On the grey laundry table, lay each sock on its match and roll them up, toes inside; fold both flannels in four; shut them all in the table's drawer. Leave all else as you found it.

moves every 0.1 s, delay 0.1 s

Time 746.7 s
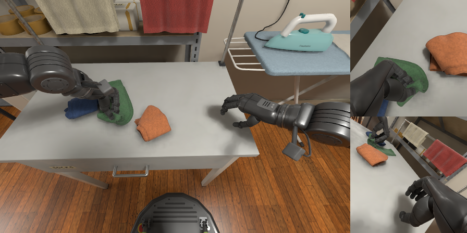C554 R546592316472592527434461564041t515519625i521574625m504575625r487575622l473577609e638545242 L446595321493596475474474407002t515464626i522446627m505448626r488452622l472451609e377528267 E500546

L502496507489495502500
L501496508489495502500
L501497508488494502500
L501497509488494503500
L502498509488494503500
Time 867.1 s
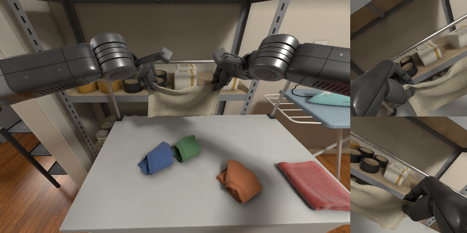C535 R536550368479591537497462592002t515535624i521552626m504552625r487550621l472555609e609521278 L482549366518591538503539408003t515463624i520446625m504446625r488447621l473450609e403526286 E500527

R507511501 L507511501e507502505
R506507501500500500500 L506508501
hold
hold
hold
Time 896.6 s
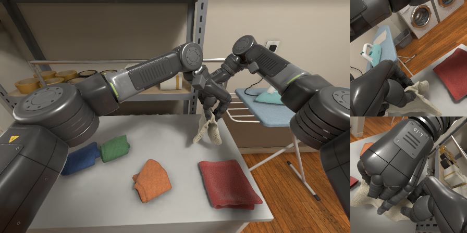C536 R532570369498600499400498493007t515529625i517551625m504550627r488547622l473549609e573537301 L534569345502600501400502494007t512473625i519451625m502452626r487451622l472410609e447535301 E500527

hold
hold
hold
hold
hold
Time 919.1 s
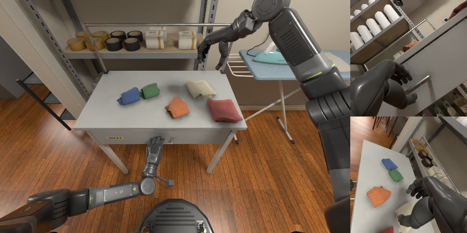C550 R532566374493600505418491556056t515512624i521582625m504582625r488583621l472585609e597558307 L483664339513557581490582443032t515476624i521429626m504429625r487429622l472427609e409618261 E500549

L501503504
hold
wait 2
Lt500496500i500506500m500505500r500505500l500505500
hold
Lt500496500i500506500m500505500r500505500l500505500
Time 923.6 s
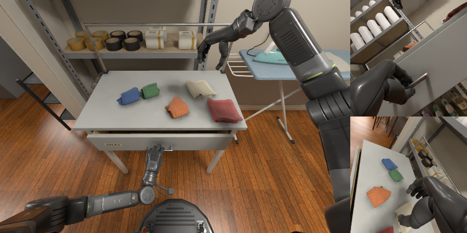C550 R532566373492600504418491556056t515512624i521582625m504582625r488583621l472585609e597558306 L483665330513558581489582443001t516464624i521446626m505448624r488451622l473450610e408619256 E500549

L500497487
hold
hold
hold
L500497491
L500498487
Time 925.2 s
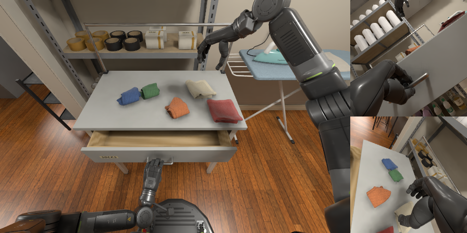C550 R532566374492600504418491556056t515512624i521582625m504582625r488583621l472585609e597558306 L483665312514558581489582443001t516463624i521446626m504448625r488451622l472450609e406620248 E500549

L500498473
L499498474
L499498473
L499498473
L499498474
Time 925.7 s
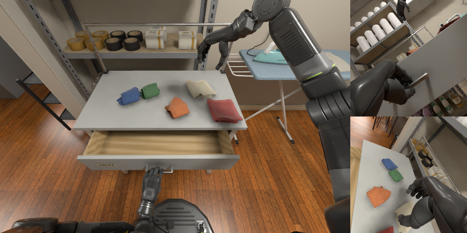C550 R532566374492600504418491556056t515512624i521582625m504582625r488583621l472585609e597558306 L483665302514558581489582443001t516463624i521446626m504448625r488451622l472450609e405620243 E500549

L499498475i498524488m500503499
L499498476
L499498477
L499498479
L499498480
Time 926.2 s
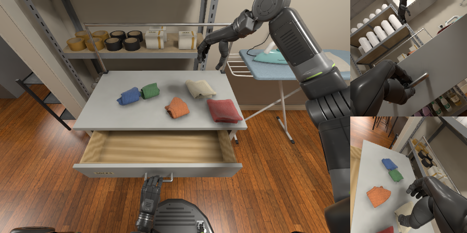C550 R532566374492600504418491556056t515512624i521582625m504582625r488583621l472585609e597558306 L483665293514558581489582443001t516463624i521446626m504448625r488451622l472450609e404620239 E500549

L499498482
L499498483
hold
L499498492
hold
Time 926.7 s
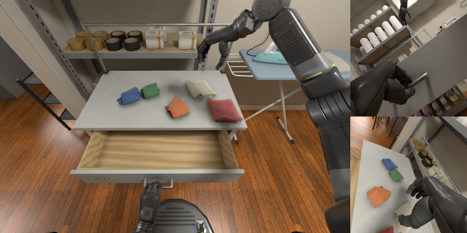C550 R532566374492600504418491556056t515512624i521582625m504582625r488583621l472585609e597558306 L483665287514558581489582443001t516463624i521446626m504448625r488451622l472450609e404620236 E500549

hold
L499498491
L499498488
L499498483
L499498482
L499498481e501500495
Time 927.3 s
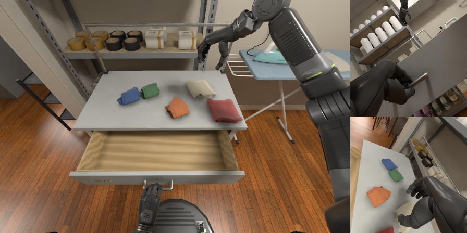C550 R532566374492600504418491556056t515512624i521582625m504582625r488583621l472585609e597558306 L483665285514558581490582443001t516463624i521446626m504448625r488451622l472450609e405621235 E500549

L499498482
L499498483
L499498485
L499498488t501470486l503502499
hold
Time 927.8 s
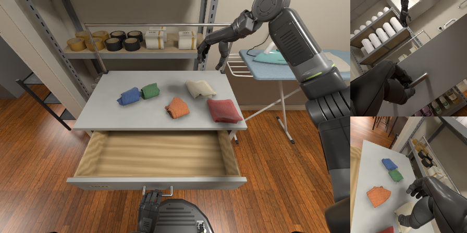C550 R532567374492600504418491556056t515512624i521582625m504582625r488583621l472585609e597558306 L484665279514558581489582443001t516463624i521446626m504448625r488451622l472450609e405621233 E500549

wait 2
L499498496t500477490i499519491m500502499r500504498l501501499
L499498497t500492498i500507498m500501500r500502499l500501500
Lt500501500i501500500m500499500r500499500l500499500
Lt500501500i501499500m500499500r500499500
L499498498t500501499i500499499m500498499r500498500l500498500
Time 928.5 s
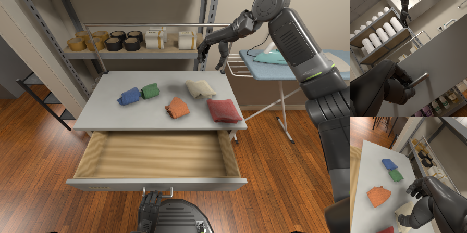C550 R532566374492600505418491556056t515512624i521582625m504582625r488583621l472585609e597558307 L484665278514558581490582443005t516465624i521444627m504447626r488449622l473448609e405621233 E500549

Lt500502499i500499499m500498499r500498499l500497500
Lt500505500i500494500m500493500r500497498l500494500
Lt500511500i500487499m500486500r500487499l501489500
L498497496500502500500t500512501i500485499m500486500r501482500l500487500
L497495493500504500500t500507500i500491499m500490500r501484500l500490500
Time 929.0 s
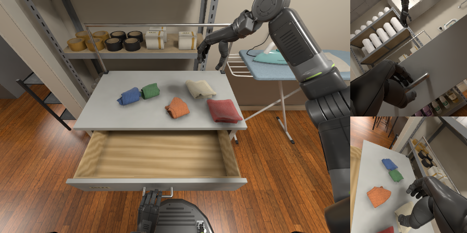C550 R532566374493600505418491556056t515512624i521582625m504582625r488583621l472585609e597559307 L483665278514558581490582443024t516474624i521434626m504435625r487439621l473438609e405621232 E500549

L496493492499505500500t500502500i500497500r500492500l499491500
L496493492499505500500l499494500
L496493492499505500500r499500501
L496493492499506500500l500498500
L494488494500507500500
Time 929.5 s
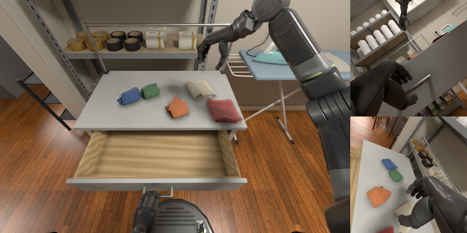C550 R532566374493600505418491556056t515512624i521582625m504582625r488583621l472585609e597559307 L482662274520559578485581443035t516478624i521428625m504429625r487428622l472427609e400618233 E500549

L491483496500508500500
L488480498500509500500
L488479499500509500500
L488479499500509500500
L489479500500508500500
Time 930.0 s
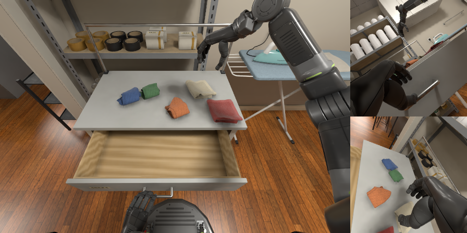C550 R532566374493600505418491556056t515512624i521582625m504582625r488583621l472585609e597559307 L478654272530559575477581445035t516478624i521428625m504429625r487428622l472426609e390610235 E500549

L488474506501507500500
L488469511501505499500
L488465515501504499500
L488464516501503499500
L488464516501503499500
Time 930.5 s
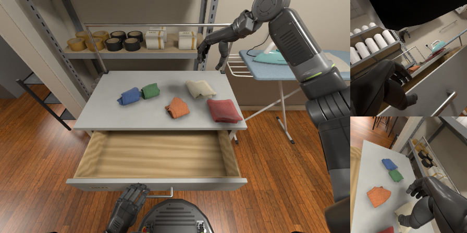C550 R532566374493600505418491556056t515512624i521582625m504582625r488583621l472585609e597559307 L472640276538558572472581448035t516478624i521428625m504429625r487428622l472426609e379597238 E500549

L488467515501503499500e482469507
L492478510
L497490505
hold
hold
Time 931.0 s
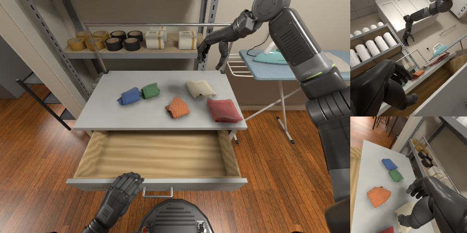C550 R532566374493600505418491556056t515512624i521582625m504582625r488583621l472585609e597558307 L469630281541558571471582450035t516478624i521428625m504429625r487428622l472426609e372586240 E500549

hold
L500499499
R500500500t500497500i500503500m500503500r500503500l500503500 L500499501t499503500i500497500m500496500r500496500l500496500
R499502499500501500500t500491500i500508500m500508500r500509500l501504500 L500498507499500501500t499509500i500491500m500491500r500491500l500490500
R498505498501502500500t500486500i500513500m500513500r500513500l501508498 L500497516498499501500t500514500i500486500m500486500r500488500l500486500
R497507498501503500500t500484500i500516500m500516500r500515500l500511496 L500495523498498501500t500517500i500484500m500484500r500485500l501488499
R497509497500503501500t501485499i500515499m500516500r500512500l500511495 L500495526498497501500t500518500i500483500m500483500r500483500l501489497
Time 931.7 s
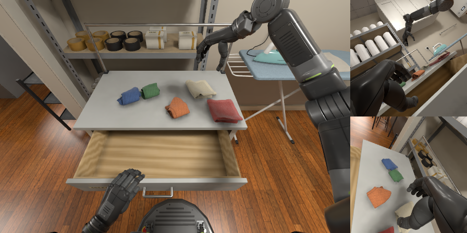C550 R531567374493600505418491557073t514503625i521591626m504590625r488592621l473590609e597559307 L468629283540558571471581449052t515486624i521419625m504419625r487419622l472415610e372585241 E500549

R496510497500503501500l499510495 L499494529497497502500t500515501i500486501m500483500r500483499l500488495
R496510497500503501500r500506500 L499494531497496502500t500514499i500486499m500485500r500486499l499487494
R495511497501504500500 L498492533497496502500r500490499
R495512496501504501500 L497492535496496501500
R494512496501504501500 L496492537496496502500
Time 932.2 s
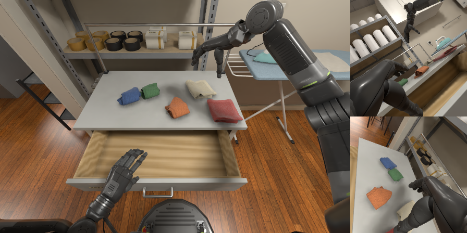C550 R529572372492599506421490561096t516489623i521604625m504606625r487607621l472604603e599562305 L468627297535563570472578444096t515511623i521396625m504394626r487395621l472397603e372584244 E500549

R494513495500504501500 L496492538496496502500e501495516
R494513496500505500500 L496491539496496502500
R494514496501505500500 L495490540496496502500
R494514496501505501500 L494490541496495502500
R493514495501505501500 L493490541496495502500
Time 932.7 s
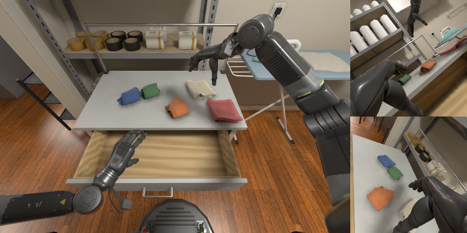C550 R526578371492599508426489567096t516488623i521604625m504606625r487607621l472604603e600567304 L465624316528569567474573437096t515512623i521396625m504394625r487393621l472396602e372582251 E500549

R493514495501505501500 L493490542496495502500
R493515495501505501500 L492490543495495502500e504494521
R493515495501505501500 L492490543493492502500e506494525
R494515495501505501500 L491489542491490501500e508494526
R493513495501505501500 L491489541489488501500e511495528
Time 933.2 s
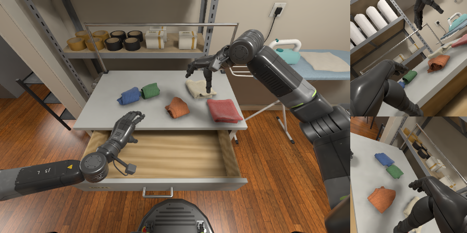C550 R523586369491599510433487573096t516488623i521604625m504606625r487607621l472604603e600571302 L461620336520575563478566429096t515512623i521396625m504394625r487393621l472396602e374579261 E500549

R493514494500505500500 L490489541488487501500e512494530
R493513495500505500500 L490489540488486501500e514493531
R494514495501504501500 L488489540488486500500e514491530
R494513495501504501500 L487489538488486500500
R494513495501504501500 L486489537488487500500
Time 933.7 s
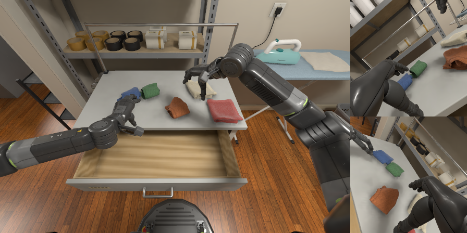C550 R519593367491599512439485578096t516488623i521604625m504606625r487607621l472604603e600575300 L455615356508586551494551414096t515512623i521396625m504393625r487393621l472396602e380576274 E500549

R494511495501505501500 L487489534489488501500
R494512495501504501500 L487490533490488501500
R494511495501504500500 L487490531490489500500
R495511496501504500500 L487490530491489500500
R496509496500504500500 L487491528492490500500e516489520
